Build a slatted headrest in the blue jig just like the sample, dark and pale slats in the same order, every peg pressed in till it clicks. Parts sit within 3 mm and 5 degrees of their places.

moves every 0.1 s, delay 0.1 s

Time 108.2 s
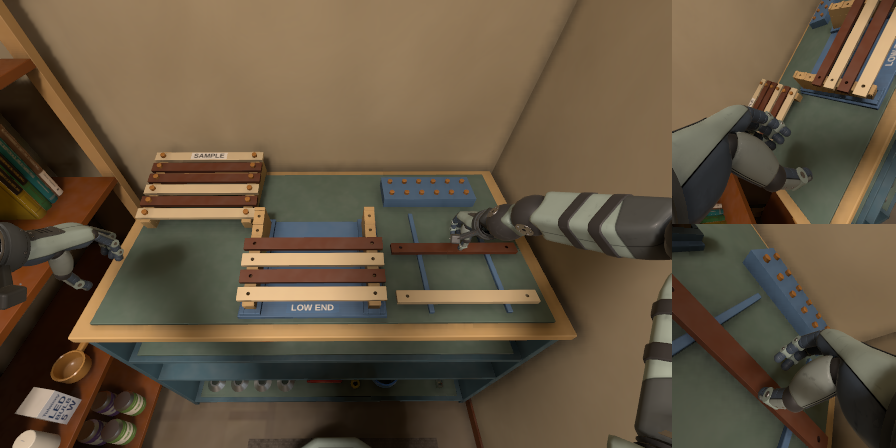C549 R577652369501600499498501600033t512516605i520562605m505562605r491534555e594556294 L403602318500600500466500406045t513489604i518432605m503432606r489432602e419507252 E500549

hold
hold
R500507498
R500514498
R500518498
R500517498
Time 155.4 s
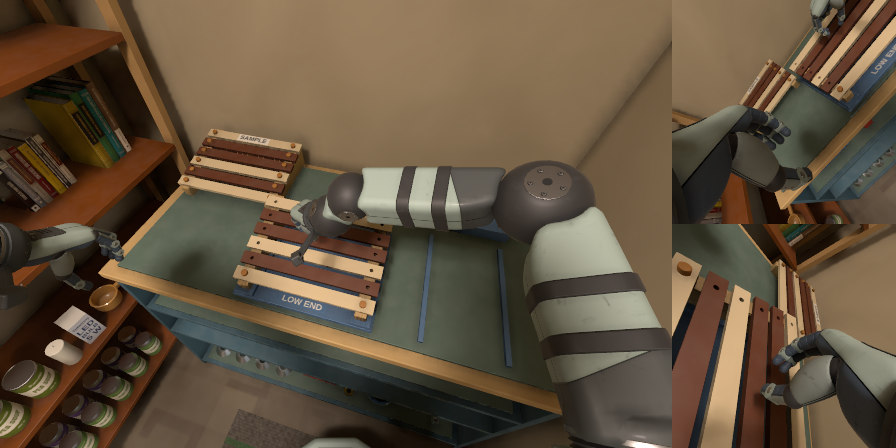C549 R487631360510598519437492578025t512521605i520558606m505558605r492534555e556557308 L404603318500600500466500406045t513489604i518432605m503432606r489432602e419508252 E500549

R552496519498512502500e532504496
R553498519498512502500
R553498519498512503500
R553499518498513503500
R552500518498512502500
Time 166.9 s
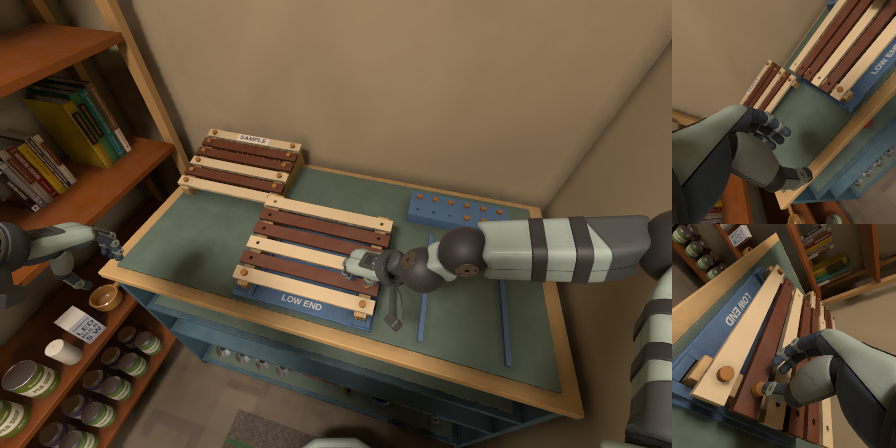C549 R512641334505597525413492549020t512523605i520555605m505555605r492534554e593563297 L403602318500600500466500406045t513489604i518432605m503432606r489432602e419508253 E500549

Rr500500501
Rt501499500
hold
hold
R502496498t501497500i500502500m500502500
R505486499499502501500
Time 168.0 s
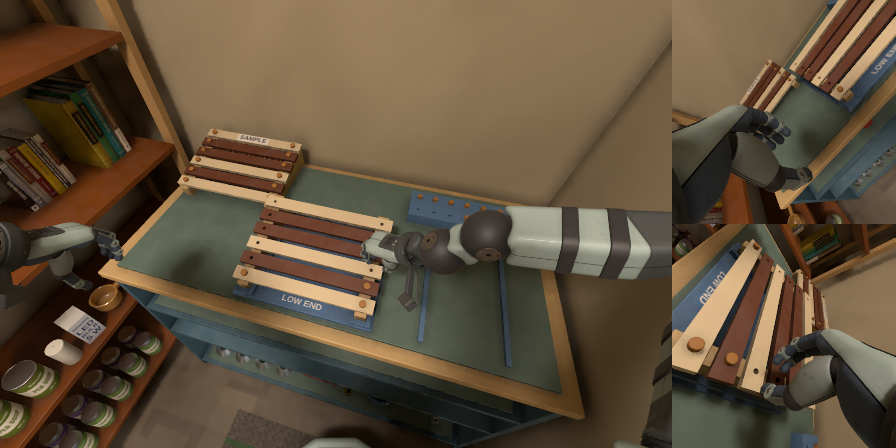C549 R524634342507598521423492563024t513520604i520557605m505557605r492534555e599559292 L403602318500600500466500406045t513489604i518432605m503432606r489432602e419507252 E500549

R546502535497519503500
R545505534497519503500t499500500
R545507533497519502500
R545509533497519503500
R545510533497519503500
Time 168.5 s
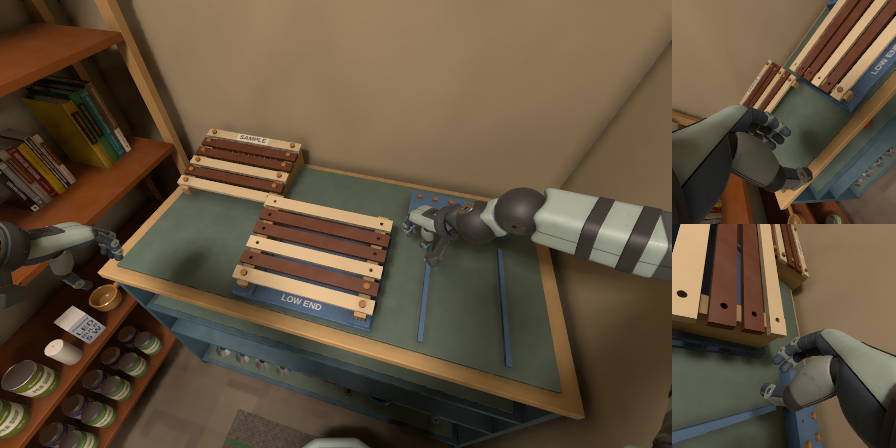C549 R548636360507599512450493586024t513520604i520557605m505557605r492534555e603562288 L403602318500600500466500406045t513489604i518432605m503432606r489432602e419507252 E500549

R546510533497518502500e494511508
R546510533497518502500
R546509534497519503500
R545507534498519503500
R544505533498519502500
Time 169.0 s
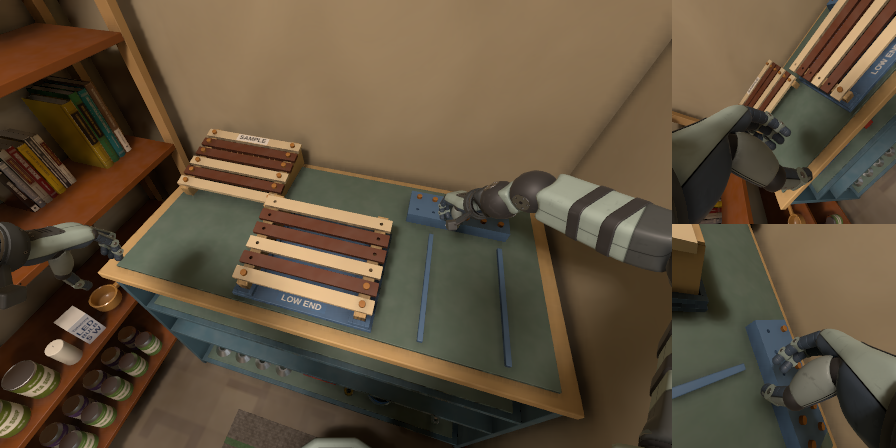C549 R572642377505600504482497598024t512520604i520557605m505557605r492534555e599567292 L403602318500600500466500406045t513489604i518432605m503432606r489432602e419507252 E500549

R542506530497518502500
R532512522498514502500
R520519513500508501500
R510523506500504500500
R504521501
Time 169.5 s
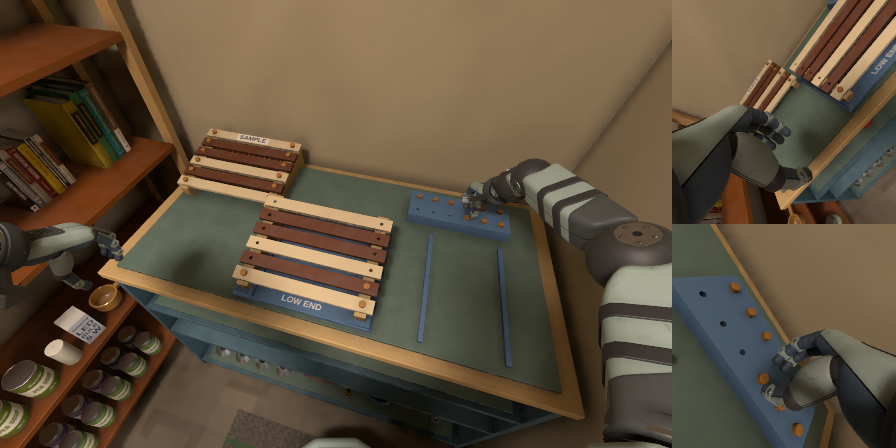C549 R590648391501600499509501600024t512520604i520557605m505557605r492534555e587575301 L403602317500600500466500406045t513489604i518432605m503432606r489432602e419507252 E500549

R500512499
R500504498
hold
hold
hold
hold
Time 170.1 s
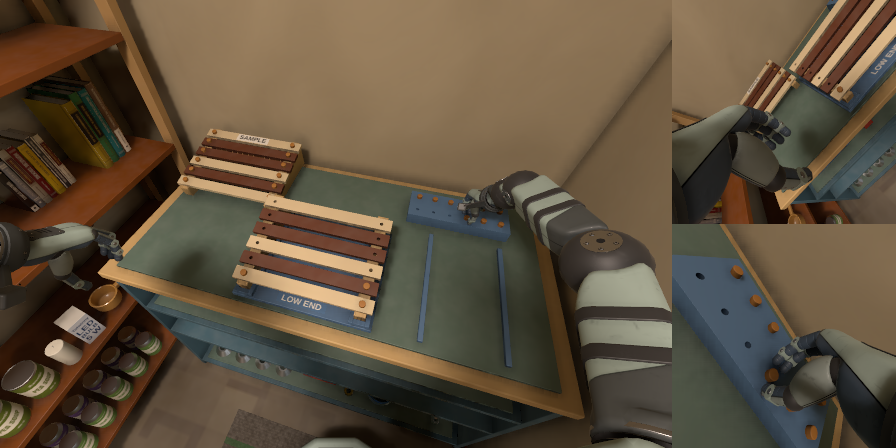C549 R591654392501600498510501599024t512520604i520557605m505557605r492534555e583580303 L403602317500600500466500406045t513489604i518432605m503432606r489432602e419507252 E500549

hold
R500499497
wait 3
R499500498t500501500i500499500m500499500
R498501498t500504500i500495500m500495500
hold
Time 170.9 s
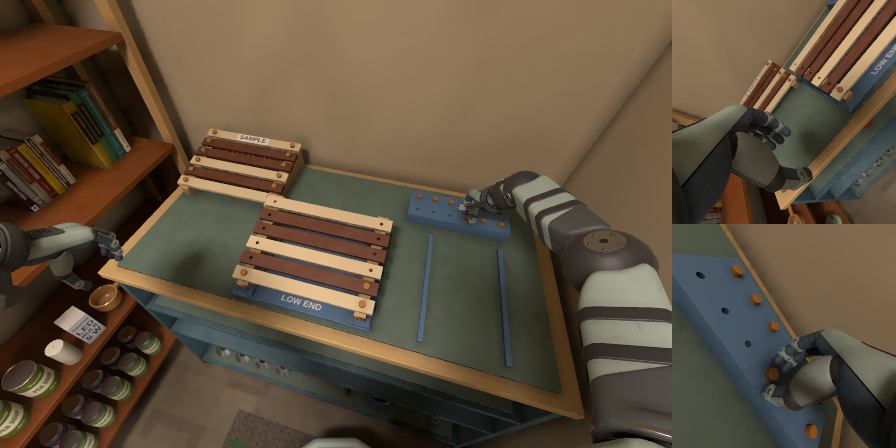C549 R591654392501600498510501599024t512521604i520557605m505557605r492534555e584579302 L403602317500600500466500406045t513489604i518432605m503432606r489432602e419507252 E500549

R499501498500499500500t500504500i500495500m500495500
Rt500503500i500495500m500495500
Rt500503500i500495500m500495500
Rt500503500i500494500m500495500
Rt500504500i499494500m500495500
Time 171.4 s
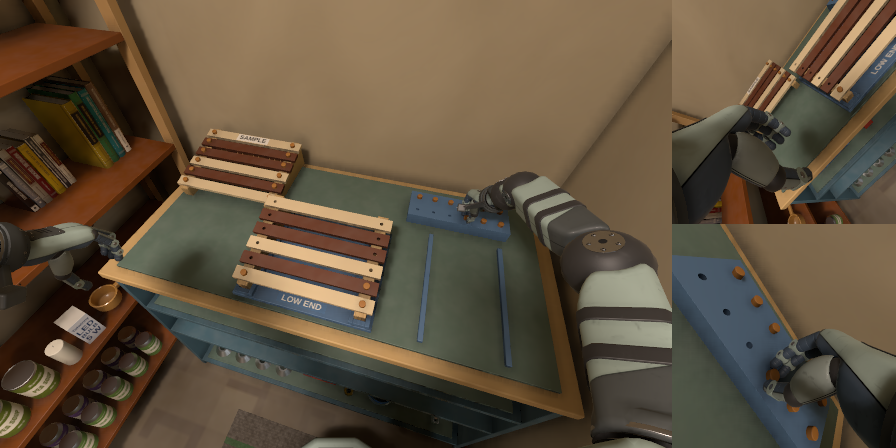C549 R591654392501600499509501600012t512526604i520551606m505549605r492534555e584580303 L403602318500600500466500406045t513489604i518432605m503432606r489432602e419507252 E500549

Rt500499500m500499500
Rt501504499i499497499m500498499
Rt501510497i499495497m500496497r500500498
R501501497t501514496i499494497m500494497
R501497497t501512496r500500497
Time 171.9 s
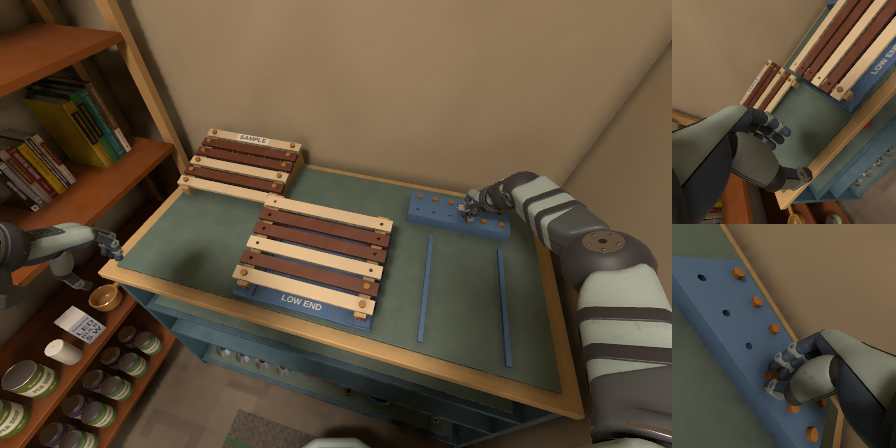C549 R591654392501600499509501600008t513527604i520548606m505547605r492534555e584580303 L403602318500600500466500406045t513489604i518432605m503432606r489432602e419507252 E500549

R500491497t501512496i498493497
R500483498m499493497r500500498
R500476498r500500498
R500471498
R497469497i499493498r500500498
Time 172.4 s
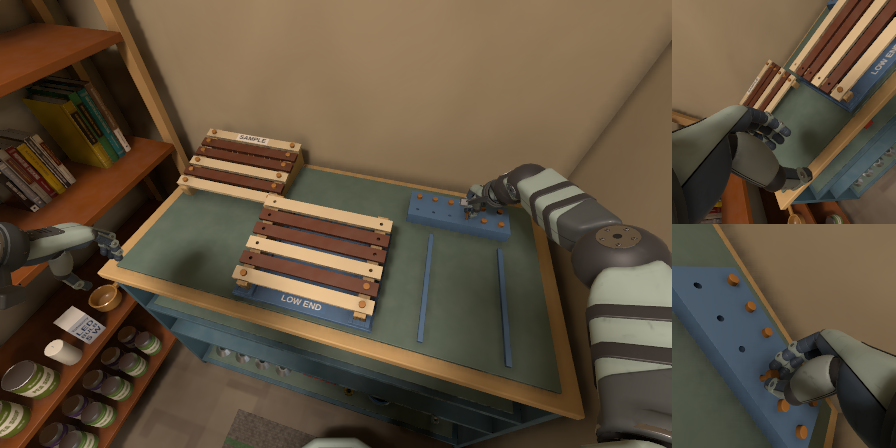C549 R591648392501600499509501600007t512528604i520548605m505547605r492534551e585575302 L403602317500600500466500406045t513489604i518432605m503432606r489432602e419507252 E500549

R485469494501497500500
R470470490501493499500r500500498e511481492
R458475485501490498500
R450479483501489498500
R446483482502488498500i498492497m500495497r500501499
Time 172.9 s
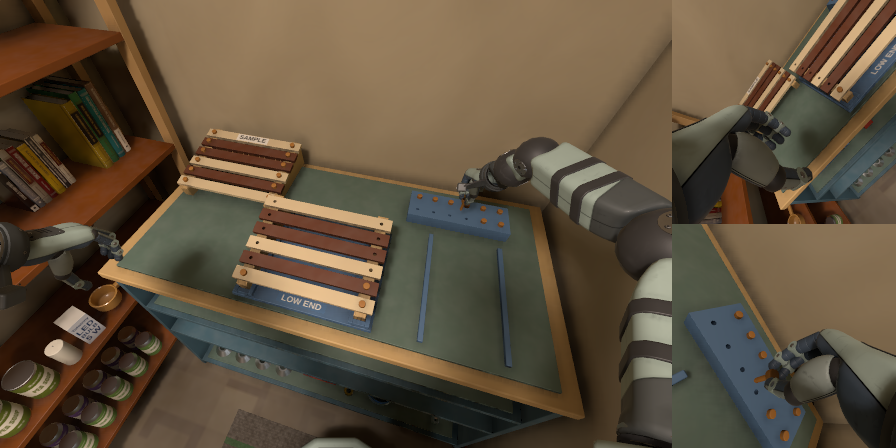C549 R580633388503600500501500600006t512528604i521548606m505546605r492534549e591565298 L403602317500600500466500406045t513489604i518432605m503432606r489432602e419507252 E500549

R446485482502488498500
R446486482501488498500
R445487482501488498500e490492504
R444488482501487498500r499501499
R446490482501487498500
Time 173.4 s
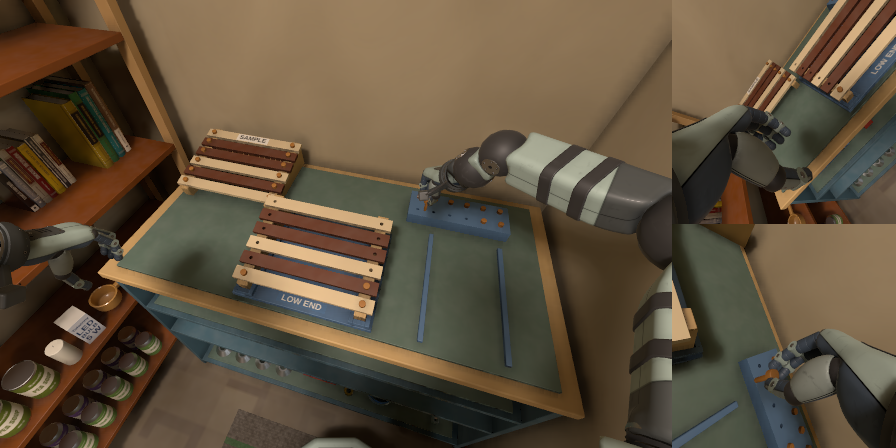C549 R552626380507600504479497598006t512528604i521548606m505546605r492535548e589558298 L403602318500600500466500406045t513489604i518432605m503432606r489432602e419507252 E500549

R445491482502487499500
R445493481502488499500
R445494481502488498500
R445496481502487498500e473498510
R444498481501487498500e470500510
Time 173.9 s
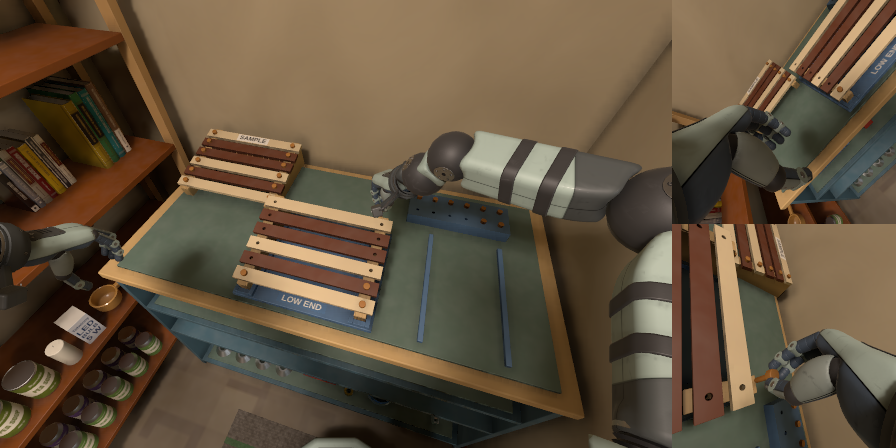C549 R523622371509599509457495590006t512528604i521548606m505546605r491536547e579553301 L403603318500600500466500406045t513489604i518432605m503432606r489432602e419508252 E500549

R445499481501487498500e469500509
R445500481502487498500
R445501481502487498500
R446502481502488498500
R445503481502488498500
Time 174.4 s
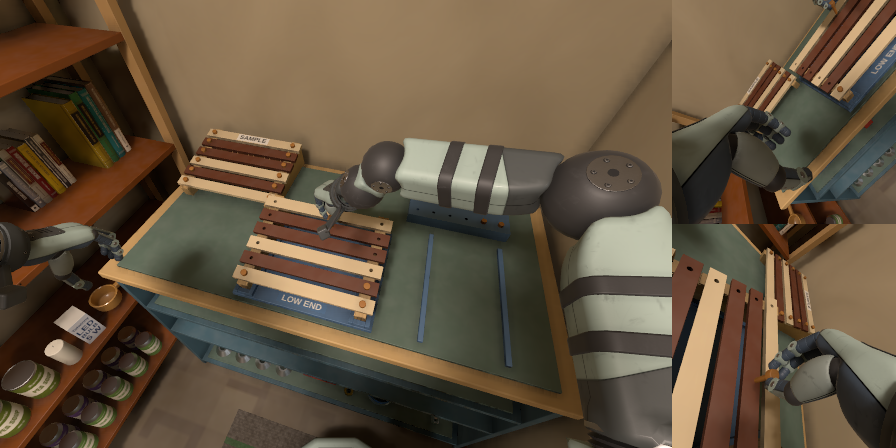C549 R494622362510598514437495578006t512528604i521548606m505546605r491536547e563552306 L403603318500600500466500406045t513489604i518432605m503432606r489432602e419507252 E500549

R446506481502487498500e460508503
R446508481502487498500
R448510482502488499500
R449511482502488499500
R455513484502489499500
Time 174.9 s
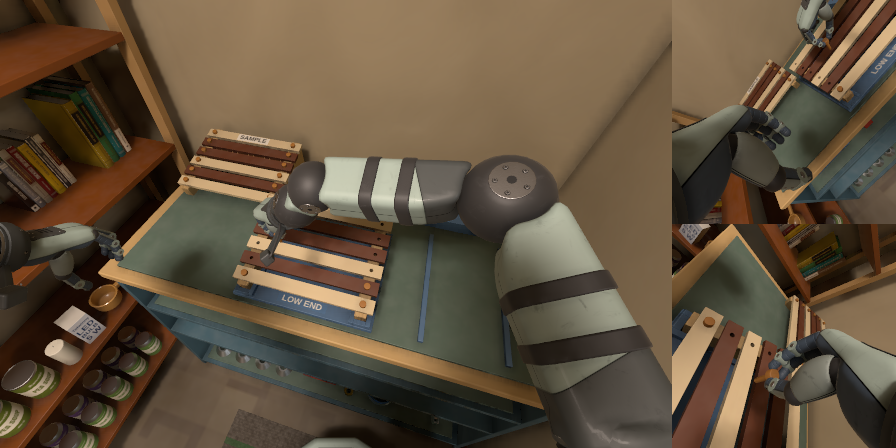C549 R465626353510598520421496561006t512528604i521548606m505546605r491536547e541555306 L404603318500600500466500406045t513489604i518432605m503432606r489432602e420507252 E500549

R464515489502491499500
R480519495501495499500
R495519501
R502513502
hold
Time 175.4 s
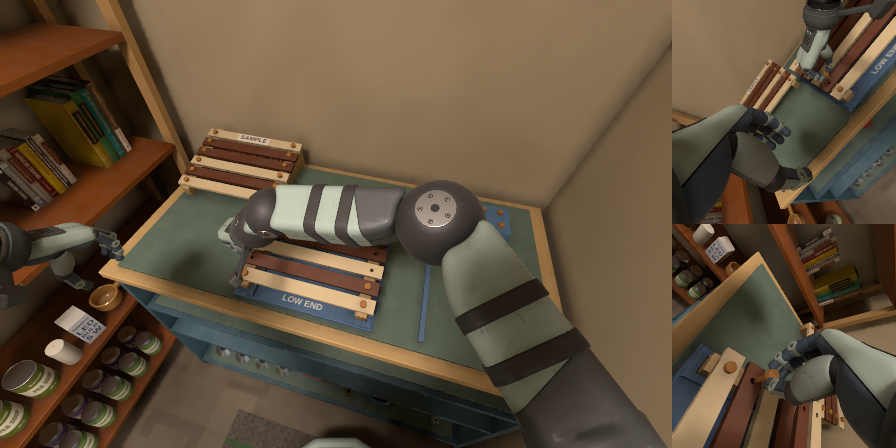C549 R450635349510597523414497551006t512528604i521548606m505546605r491536547e527561304 L404603318500600500466500406045t513489604i518432605m503432606r489432602e420507252 E500549

hold
hold
R501501500502499503500e505508504
R501503502504499505500
R502504503
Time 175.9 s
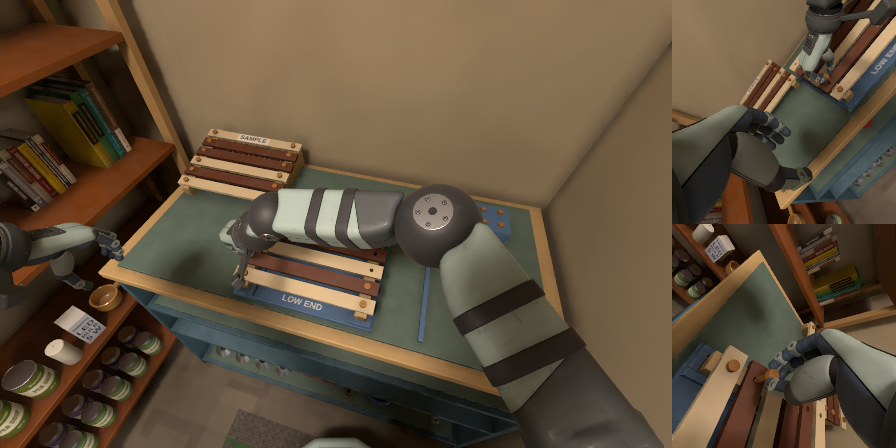C549 R450636350508597524414495550006t512528604i521548606m505546605r491536547e528563305 L404603318500600500466500406045t513489604i518432605m503432606r489432602e420507252 E500549

R501503503
R500502501
R500501499
hold
R502500499
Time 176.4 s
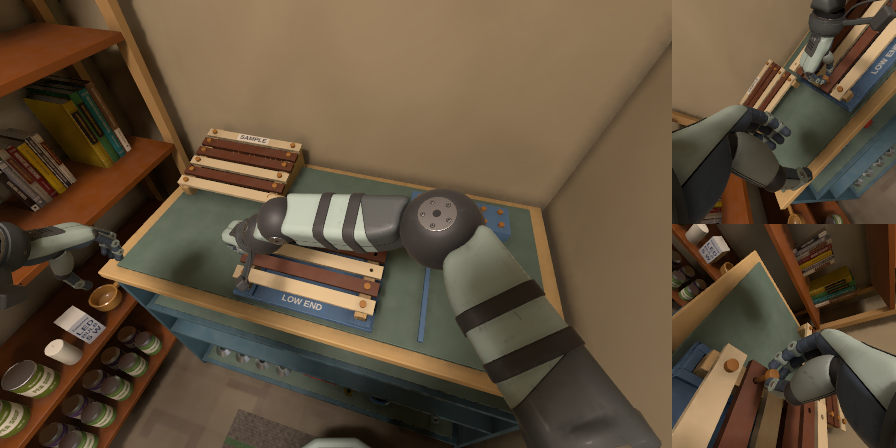C549 R450638351505596526414491550006t512528604i521548606m505546605r491536547e529565305 L404603318500600500466500406045t513489604i518432605m503432606r489432602e420507252 E500549

hold
hold
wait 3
R502499499
hold
hold
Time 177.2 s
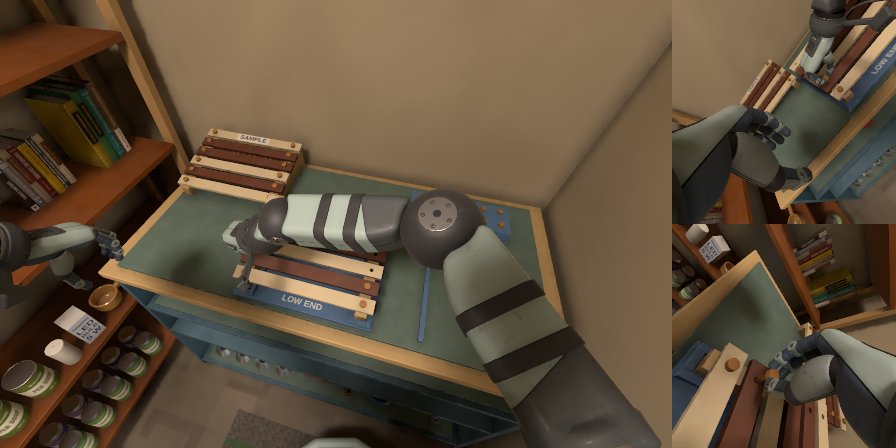C549 R450638351505596526414491550006t512528604i521548606m505546605r491536547e530565305 L404602318500600500466500406045t513489604i518432605m503432606r489432602e420507252 E500549

hold
R501501500
R501503500
R501505500
R501505500
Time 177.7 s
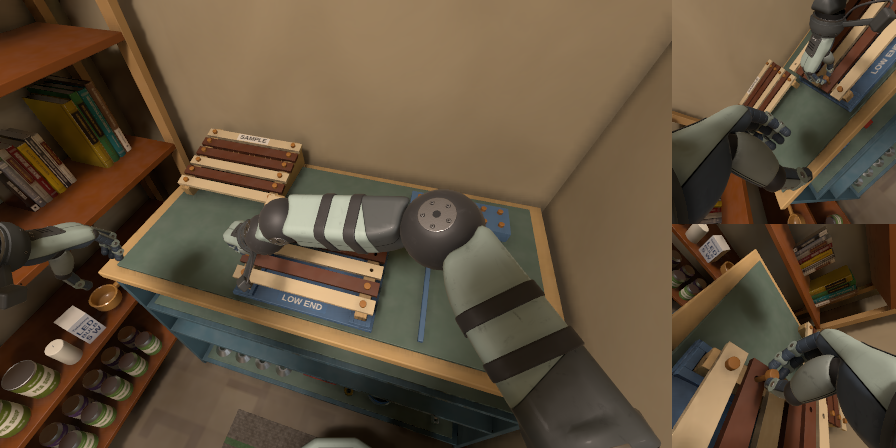C549 R450639351505596526414491550006t512528604i521548606m505546605r491536547e530565305 L404602318500600500466500406045t513489604i518432605m503432606r489432602e420507252 E500549

R502506501
R502508501
R503510501
R502510501
R503507501m500496498
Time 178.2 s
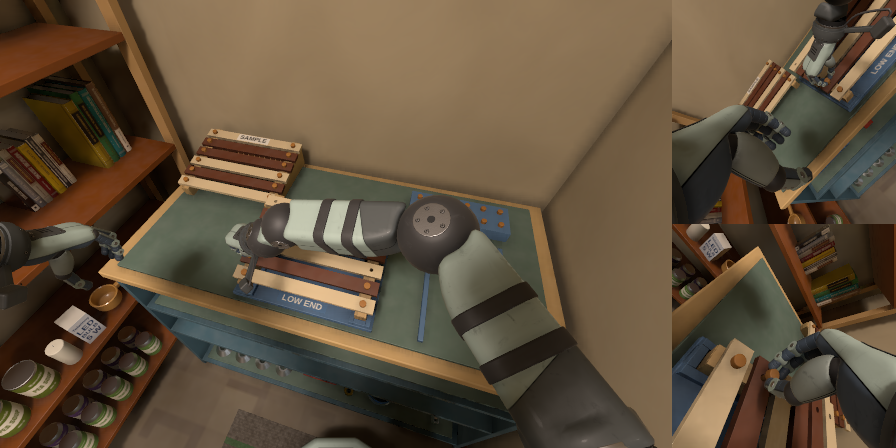C549 R450642352505596526414491549006t512528604i521548605m505546605r491536547e529568306 L404602318500600500466500406045t513489604i518432605m503432606r489432602e420507252 E500549

hold
R503505500
hold
R502504500t501509497i498494498m500497499
R502501499t500503500i499498500m500499500
R502496498t500499500i500501500m500501500
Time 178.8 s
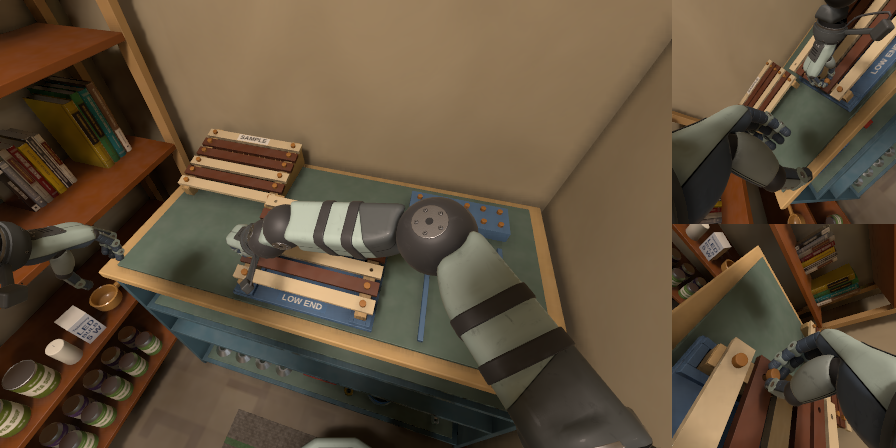C549 R450643353504596527414490549006t512528604i521548605m505546604r491536547e529568306 L404602318500600500466500406045t513489604i518432605m503432606r489432602e420508253 E500549

R501491497
R499487497i500500499m500501499
R494488499t500499500i500501500m500501500
R491493502t500496500i500506500m500506500r500499503
R492499504t500495500i500507500m500507501r501498505
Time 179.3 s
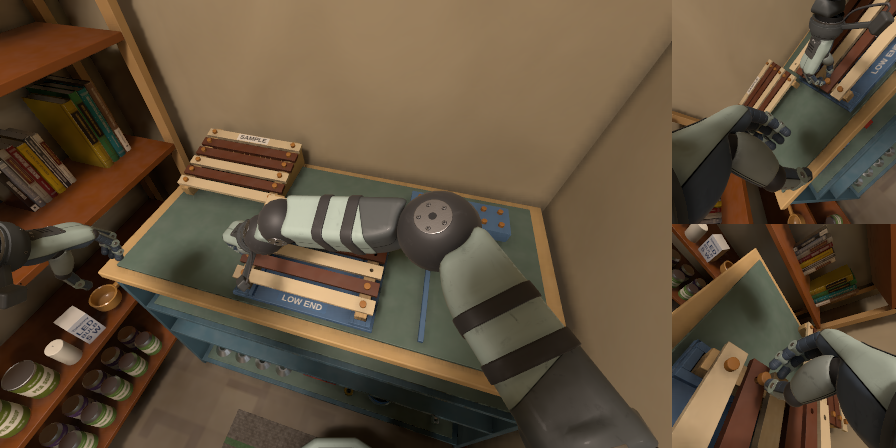C549 R449639352505596526414491550009t512527604i521549605m505548604r491536547e528566305 L404602318500600500466500406045t513489604i518432605m503432606r489432602e420507252 E500549

R496505504t501497501m500506501r501498506
R499509503r500499505
R502509502i499500500
R504512502t500501500r500500502
R503512503
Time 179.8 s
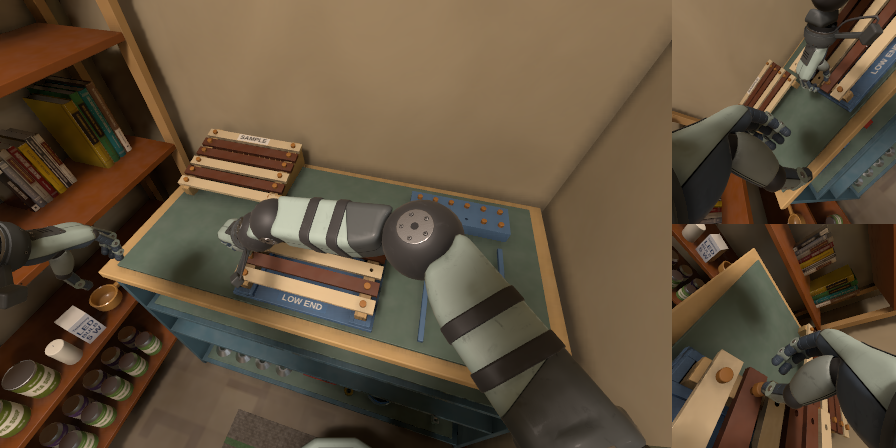C549 R446640354505596526414491550020t513523605i520556605m505555605r491533554e524568304 L404602318500600500466500406045t513489604i518432605m503432606r489432602e420507253 E500549

R502510502
hold
hold
R502496499t500498500i500502500m500503500
R505487497
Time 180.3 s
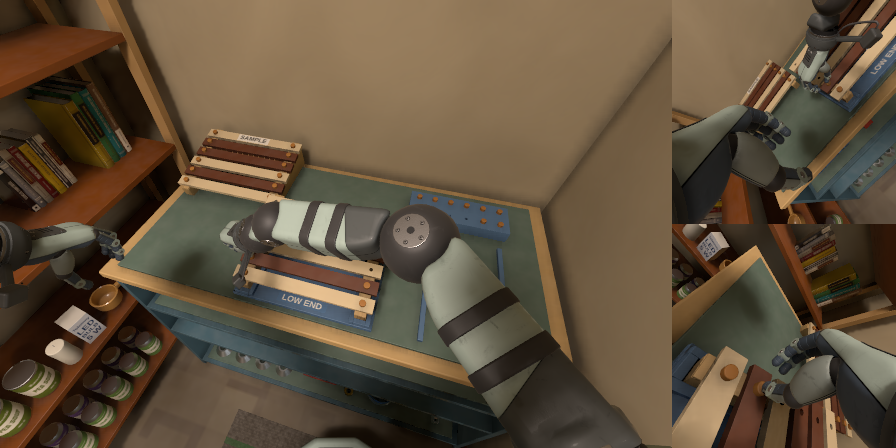C549 R446642355505596526414491550019t513523604i520555605m505555605r492533555e524569305 L404602318500600500466500406045t513489604i518432605m503432606r489432602e419508253 E500549

R519479500500504501500e521485506
R536476503499508502500e533484510
R549480507498510502500
R553487510498510502500
R554492512498511502500
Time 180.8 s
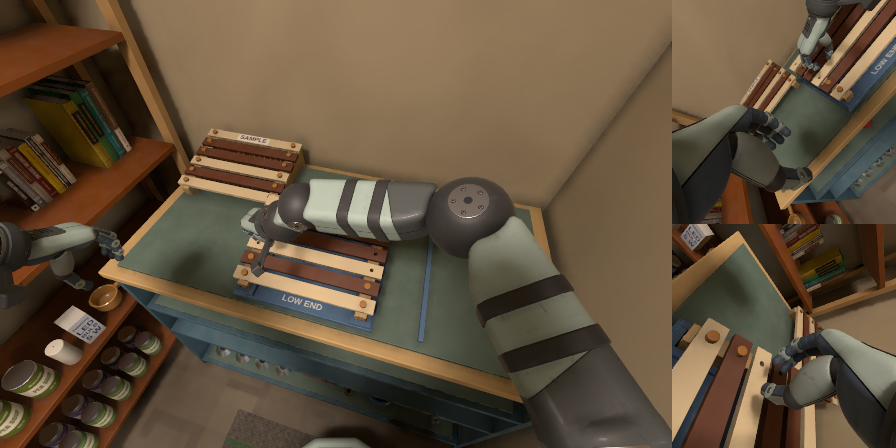C549 R462633357506597524420490559024t513521604i520557605m505558605r492533555e537562307 L404602318500600500466500406045t513489604i518432605m503432606r489432602e420507252 E500549

R554494512498511501500
R553494511498511501500e539495500
R554494512497511502500e540499499
R555496512497511502500
R555497512498511502500
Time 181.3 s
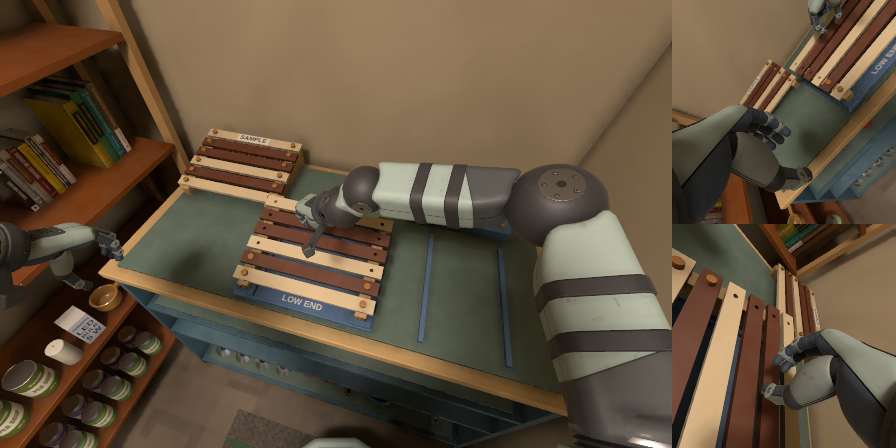C549 R490630363507598518434491574024t513521604i520557605m505558605r492533555e559558308 L404603318500600500466500406045t513489604i518432605m503432606r489432602e419508252 E500549

R554498511498511501500
R554498512498511501500
R554499512498511502500e532504491
R555500512498511502500e531505490
R555502511498511502500e528506490
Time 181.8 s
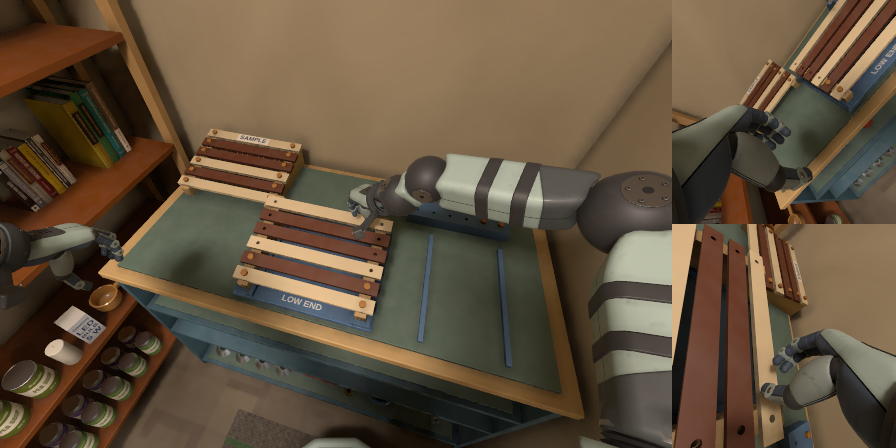C549 R517630369507599513450492586024t513521604i520557605m505558605r492533555e577557304 L403603318500600500466500406045t513489604i518432605m503432606r489432602e419507252 E500549

R555502512498511501500e524505490
R555504511498512501500
R555504512498512502500
R554504512498511502500
R553505511498511501500
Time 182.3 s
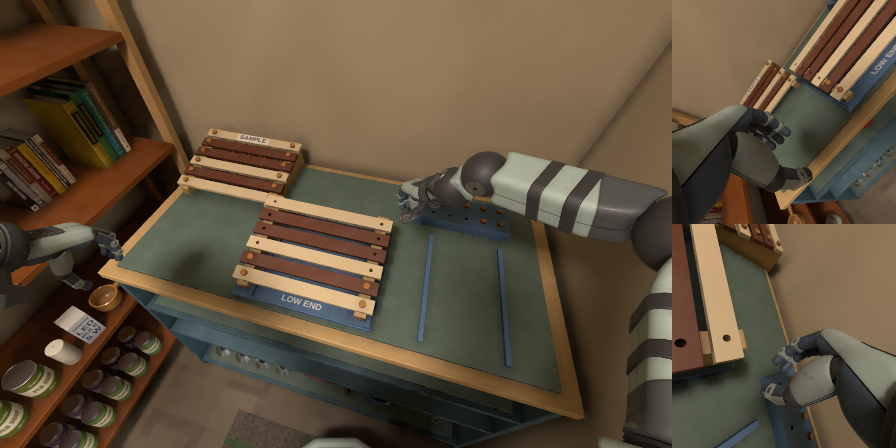C549 R546631376506600508469494595024t513521604i520557605m505558605r492533555e590559298 L403602318500600500466500406045t513489604i518432605m503432606r489432602e419507252 E500549

R553506511498511501500
R554508511498511502500e510510495
R553509511498511502500e508514497
R553511511498511502500
R553512511498511501500
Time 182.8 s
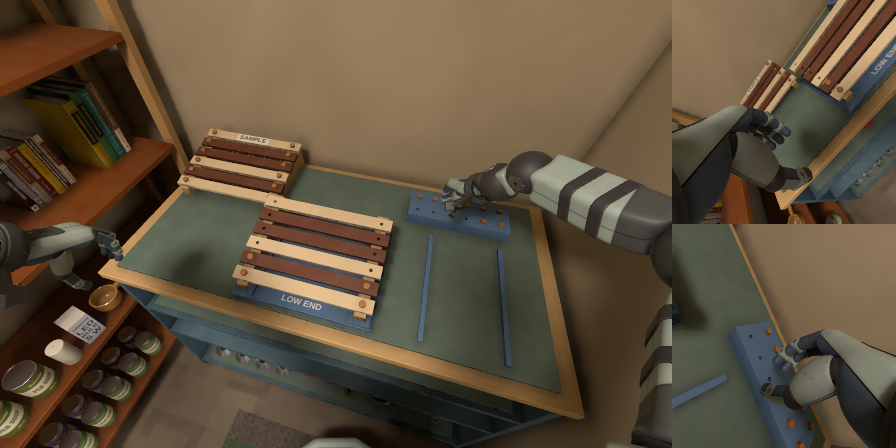C549 R573636382504600503489498599024t513521604i520557605m505558605r492533555e596564294 L403602318500600500466500406045t513489604i518432605m503432606r489432602e419508252 E500549

R551513511499510501500
R549513511499510501500
R545515509499510501500
R532519506499507501500
R519523502499504500500
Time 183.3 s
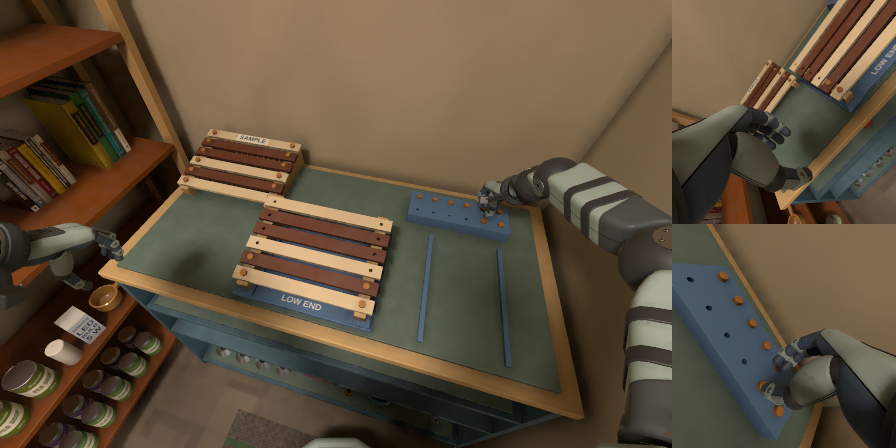C549 R598644388501600499507501600024t513521604i520557605m505558605r492533555e593571297 L403603318500600500466500406045t513489604i518432605m503432606r489432602e419508252 E500549

R508524500500502500500
R502520499
R499512498
hold
hold
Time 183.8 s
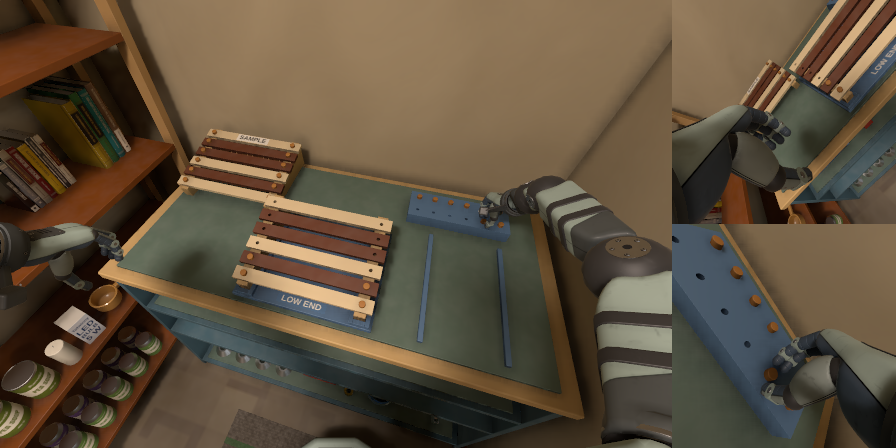C549 R602654388501600499510501600024t513521604i520557605m505558605r492533555e589579300 L403603317500600500466500406045t513489604i518432605m503432606r489432602e419507252 E500549

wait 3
R499499499
hold
R499499498
hold
hold
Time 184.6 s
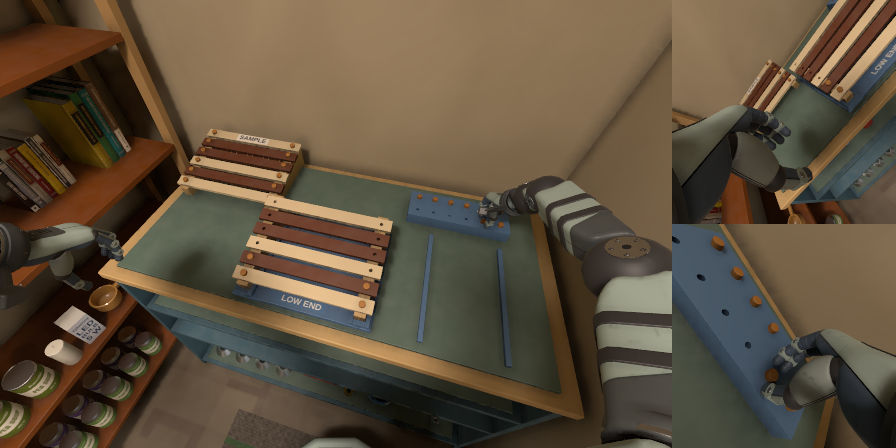C549 R601654388501600499510501600024t513521604i520557605m505558605r492533555e589579300 L403603318500600500466500406045t513489604i518432605m503432606r489432602e419507252 E500549

R499501498t500502500i500498500m500498500
R499503498500499500500t500506500i500495500m500495500
R499503498
Rt500505500i500495500m500495500
Rt500505500i500495500m500495500
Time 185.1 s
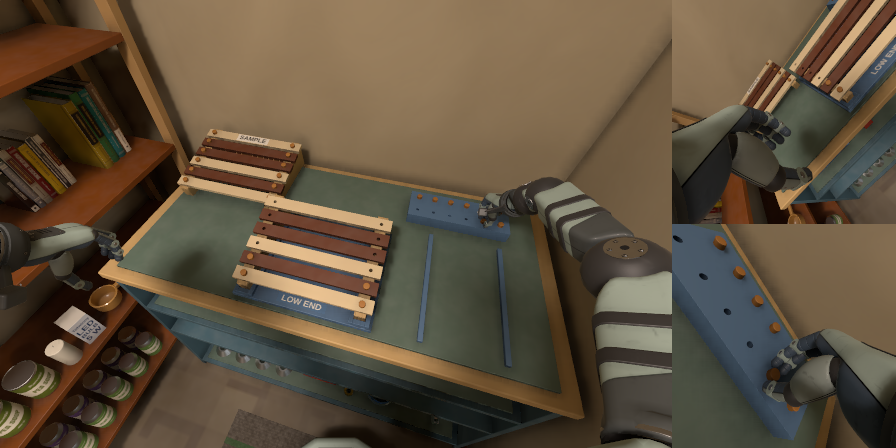C549 R601654389501600499509501600016t513525605i520553605m505554605r492533555e589580300 L403603318500600500466500406045t513489604i518432605m503432606r489432602e419508252 E500549

Rt500505500i500495500m500495500
Rt500506500i500494500m500495500
Rt500506500i500500499m500500499
Rt501506498i500498499m500498499
Rt501510496i499496498m500496498r500501499
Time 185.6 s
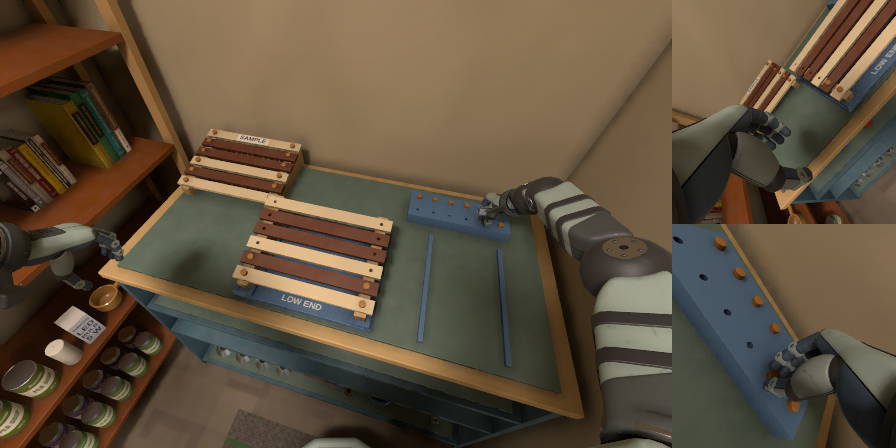C549 R601654389501600499509501600009t512528606i520549606m505550606r492533555e589580300 L403603318500600500466500406045t513489604i518432605m503432606r489432602e419508252 E500549

Rt502514495i499492498m500493497r500500497
Rm500493497
R500497498m500493497r500500498
R500492498r500500498
R500483498r500500498
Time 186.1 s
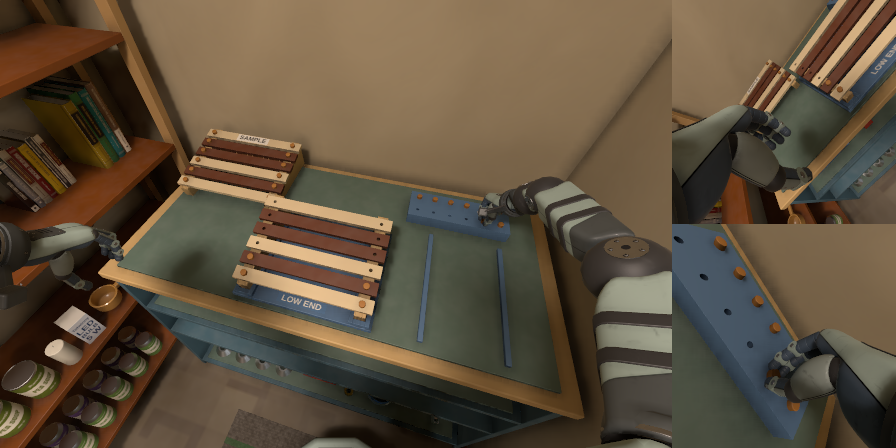C549 R601654388501600499509501600007t513529605i521548606m506549605r492534552e589579300 L403603318500600500466500406045t513489604i518432605m503432606r489432602e419508252 E500549

R500477498
R500472498r500500498
R498470497500499500500
R487472491500495500500
R473477482501490499500r500501498e522480482
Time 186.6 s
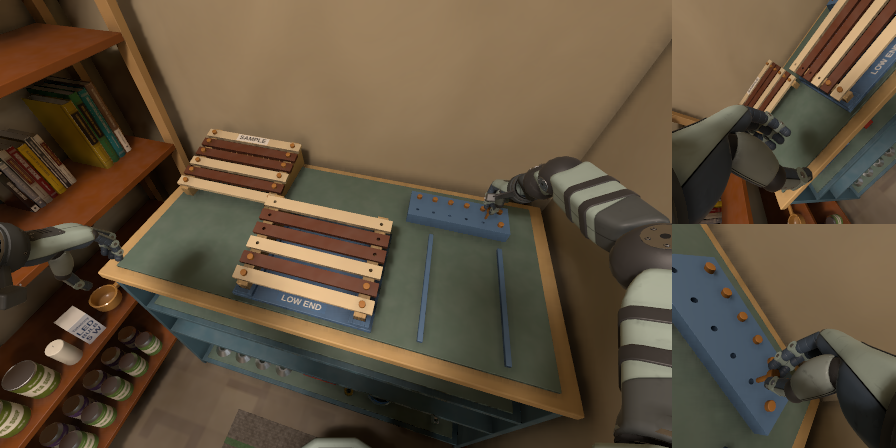C549 R601641388501600499508501600007t513529605i521548606m506549605r492534549e592571298 L403603317500600500466500406045t513489604i518432605m503432606r489432602e419507252 E500549

R462484475502486497500e525485478
R455488471503483497500
R452492469503481497500
R451493470502481497500r500501499
R452494470502482497500
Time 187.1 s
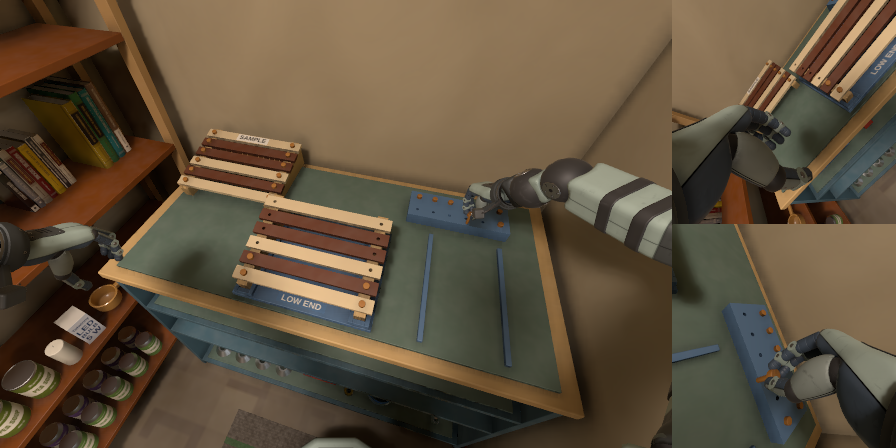C549 R579634375506600504479497598007t513529605i521548606m506549605r492535547e604563288 L403602318500600500466500406045t513489604i518432605m503432606r489432602e419507252 E500549

R452494470502482497500
R452494469502481497500e504497495
R453493469502481497500
R453493470503482498500
R452493470503482497500
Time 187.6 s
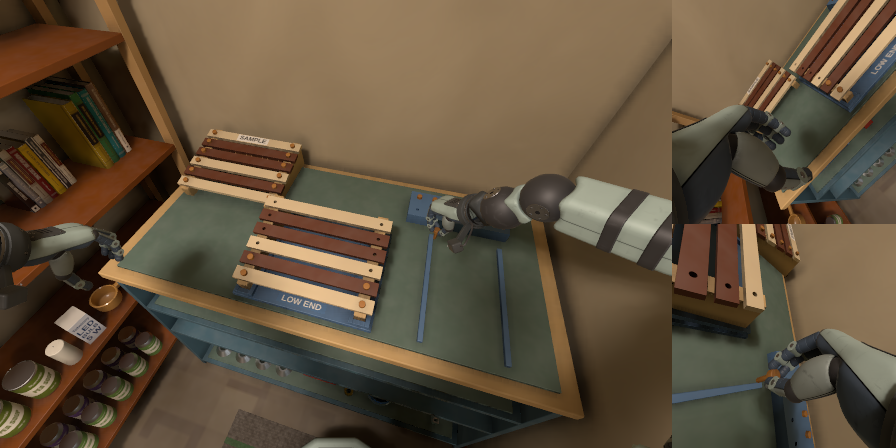C549 R555631360509599511448495585007t513529605i521548606m506549605r492536547e606560284 L403603318500600500466500406045t513489604i518432605m503432606r489432602e419508252 E500549

R452494469502482497500
R452494469502481497500
R453493470503481497500e488495510
R454494470503482497500
R459499474502484498500
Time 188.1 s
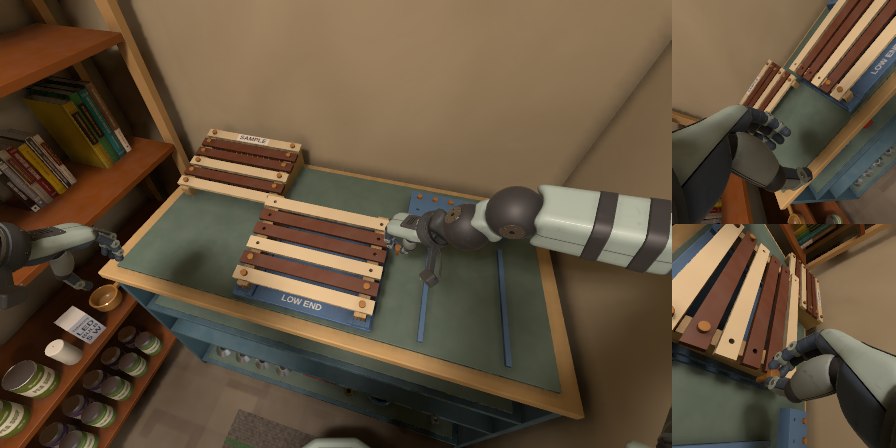C549 R530628344509598520423495563007t513529605i521548606m506549605r492536547e602556288 L403603318500600500466500406045t513489604i518432605m503432606r489432602e419507252 E500549

R467504481501487498500
R481512490501492499500
R494516498
R502512502
hold
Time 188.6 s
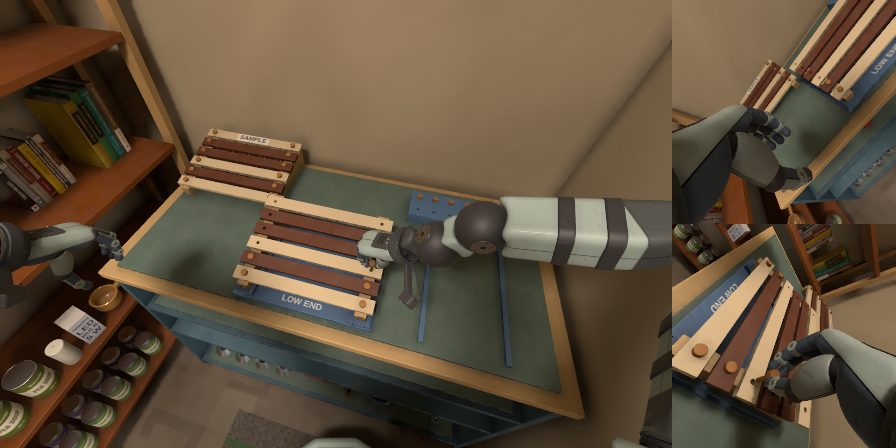C549 R519633338509597523414496550007t513529605i521548606m506549605r492536547e596556293 L403603318500600500466500406045t513489604i518432605m503432606r489432602e419508252 E500549

R501500499
Rt503513496i498493497r500501500
R500500499
R500502500499500501500
R501505500499499503500
